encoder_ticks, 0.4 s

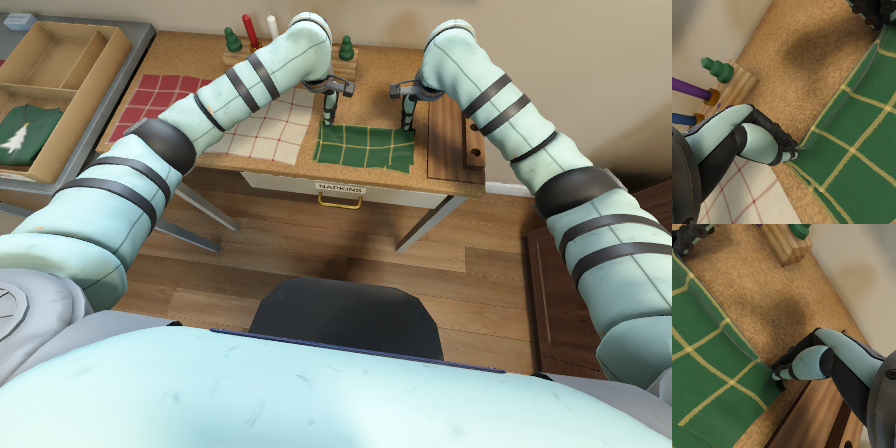R joints 65 29 -40 81 76 -107 73, 592 -97 783, -31 -4 -95, 94 13 -31, 0, tips 12 35 106, 17 43 106, 2 42 106. L joints 67 31 -46 81 78 -102 72, 591 92 783, -30 5 -95, -94 17 31, 0, tips 12 -31 105, 18 -41 105, 3 -42 105. Torso joints 173. Base. Head 7 59. Camera 168 9 1259, 31 6 -95, 12 -99 -3
2782,2377,1590,2964,2916,833,2881,0,12,35,106,17,43,106,2,42,106,2814,2404,1526,2964,2941,886,2870,0,12,-31,105,18,-41,105,3,-42,105,173,0,0,2048,2131,2721

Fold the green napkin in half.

2803,2357,1589,2896,2917,847,2844,0,14,50,101,16,33,102,3,37,104,2832,2381,1525,2894,2943,899,2831,0,14,-45,100,17,-34,103,3,-39,103,173,0,0,2048,2131,2721
